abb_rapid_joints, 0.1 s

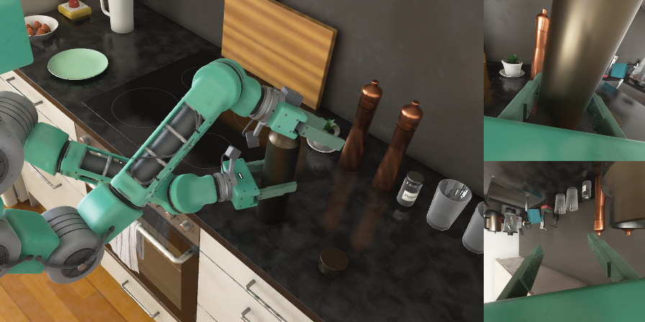R joints 6 -11 46 93 121 86 -12, 571 -429 313, 66 -61 -44, 56 79 -26, 82. L joints -52 43 -3 33 -114 -33 -45, 584 -344 131, 89 -46 1, -47 -89 1, 70. Torso joints 498. Base. Camera -123 -775 906, 58 46 -67, 68 -73 8
T_ROB_R: MoveAbsJ [6.4,-10.9,46.2,92.6,120.9,85.9,-12.2], vmax, fine, tool0;
T_ROB_R: g_MoveTo 82.0;
T_ROB_L: MoveAbsJ [-51.6,43.4,-2.7,33.2,-114.0,-33.3,-45.3], vmax, fine, tool0;
T_ROB_L: g_MoveTo 70.0;
Set_torso [498.1];
Set_base [0.0,0.0,0.0];

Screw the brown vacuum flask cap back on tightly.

T_ROB_R: MoveAbsJ [10.5,-5.3,49.8,84.0,120.9,97.5,-26.6], vmax, fine, tool0;
T_ROB_L: MoveAbsJ [-51.6,43.5,-2.8,33.2,-114.4,-33.4,-44.8], vmax, fine, tool0;
T_ROB_L: g_MoveTo 60.9;
Set_base [-0.2,0.0,0.0];
